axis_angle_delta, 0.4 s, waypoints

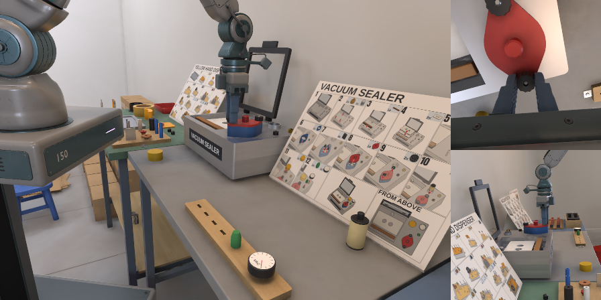R 487 205 164, 0 0 -100, 40 -92 0, 22. Camera 559 -583 337, -10 94 -32, 99 12 3

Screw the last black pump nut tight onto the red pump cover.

position: -0.1 -0.1 0.0; rotation: 0.00 0.00 -1.00 51.8; gripper: 0.0
